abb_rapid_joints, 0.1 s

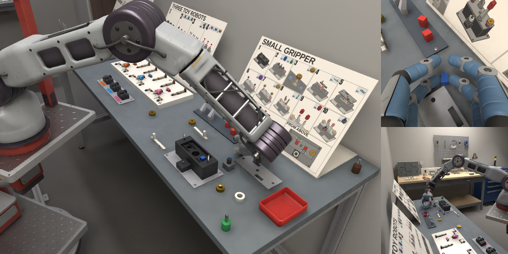R joints -10 64 70 51 73 -43, 875 300 28, -32 70 -64, 91 42 0, 9, tips 18 -12 147, 18 13 147, -18 13 147, -18 -14 147. Torso joints 439. Camera 1029 -471 619, -34 75 -56, 91 41 0
MoveAbsJ [-10.3,64.1,69.5,51.4,72.5,-43.0], vmax, fine, tool0;
g_MoveTo 9.4;
Set_thumb [18.4,-12.0,146.7];
Set_index [18.4,13.4,146.6];
Set_middle [-18.4,13.2,146.9];
Set_ring [-18.4,-13.6,146.8];
Set_torso [439.3];

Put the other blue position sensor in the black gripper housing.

g_MoveTo 0.5;
Set_thumb [18.4,-7.0,146.7];
Set_index [18.4,8.4,146.6];
Set_middle [-18.4,9.4,146.8];
Set_ring [-18.4,-11.6,146.8];
